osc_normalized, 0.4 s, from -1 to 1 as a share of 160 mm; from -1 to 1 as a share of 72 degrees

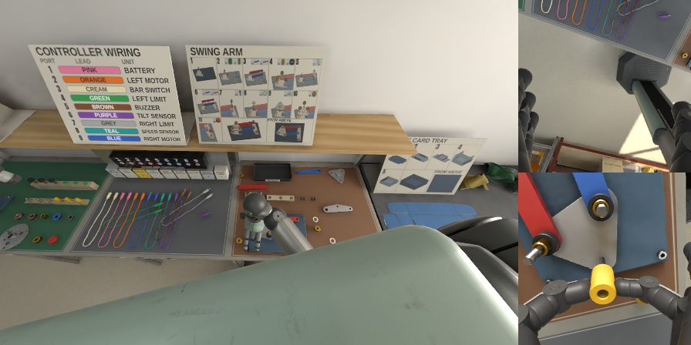R 334 -49 869, -4 1 -100, -91 42 4, 15, tips 0 -19 129, 23 79 145, 0 14 130, -23 87 142. L 360 429 1382, 0 0 -100, 0 -100 0, 126, tips 0 76 145, 23 -74 147, 0 -74 147, -23 -74 147. Base. Head -13 56. Camera 121 -14 1618, 54 -13 -83, -22 -97 0

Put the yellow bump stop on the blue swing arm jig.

[0.000, 0.004, -0.163, 0.000, 0.000, 0.000, 0.99, 0.000, 0.000, 0.000, 0.000, 0.000, 0.000, 0.000, 0.000, 0.000, 0.000, 0.000, 0.000, 0.000, 0.000, 0.000, 0.000, 0.000, 0.000, -1.00, 0.000, 0.000, 0.000, 0.000, 0.000, 0.000, 0.000, 0.000, 0.000, 0.000, 0.000, 0.000, 0.000, 0.000, 0.000, 0.000, 0.000]
